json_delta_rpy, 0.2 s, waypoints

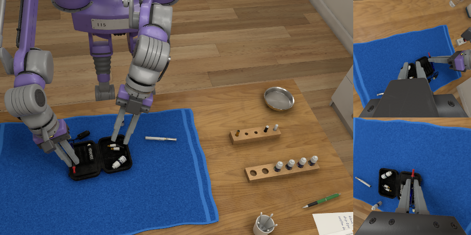R 686 -217 89, 16 28 -95, 10 -96 -27, 8. L 711 -81 208, 29 -36 -89, -27 -92 28, 20. Camera 1221 -115 946, -58 20 -79, 22 97 8

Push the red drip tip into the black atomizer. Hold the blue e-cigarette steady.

{"right": {"position": {"x": 0.4, "y": -34.0, "z": -25.5}, "rotation": {"roll": -8.3, "pitch": 4.5, "yaw": 0.4}, "grip": 0.05}, "left": {"position": {"x": -3.3, "y": 7.8, "z": 0.2}, "rotation": {"roll": 1.9, "pitch": 1.5, "yaw": 0.0}}}
